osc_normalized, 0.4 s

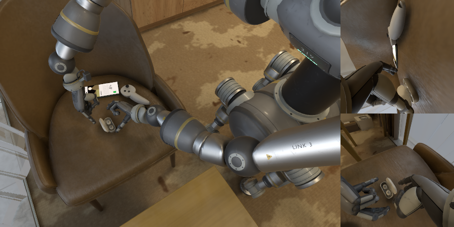R 674 -363 533, -60 13 -79, 74 47 -48, 14, tips 19 39 69, 18 94 102, 5 36 63, -9 34 56, -19 32 50. L 643 -320 491, 80 -16 -58, 16 99 -6, 81, tips 13 11 103, 20 -89 104, 5 -89 105, -8 -33 56, -18 -32 51. Camera 691 104 1203, -30 -41 -86, -85 53 4

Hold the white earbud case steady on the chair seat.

[-0.016, 0.008, -0.107, 0.000, 0.000, 0.000, 0.66, 0.000, 0.000, 0.000, 0.000, 0.000, 0.000, 0.000, 0.000, 0.000, 0.000, 0.000, 0.000, 0.000, 0.000, 0.000, 0.092, 0.000, -0.118, 0.005, 0.012, 0.001, -1.00, 0.000, 0.000, 0.000, 0.000, 0.000, 0.000, 0.000, 0.000, 0.000, 0.000, 0.000, 0.000, 0.000, 0.000, 0.000]
